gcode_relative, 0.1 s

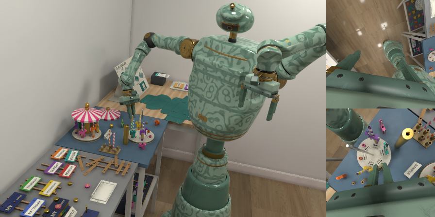R 257 -422 124, 1 38 -93, 100 -2 0, 14. L 300 350 502, 0 0 -100, 0 -100 0, 110. Base. Camera 1250 880 948, -62 -66 -42, -76 65 11

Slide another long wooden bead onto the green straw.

T1 G91 G1 X0.1 Y0.1 Z-14.2 A0.0 B0.0 C0.0 S10.1
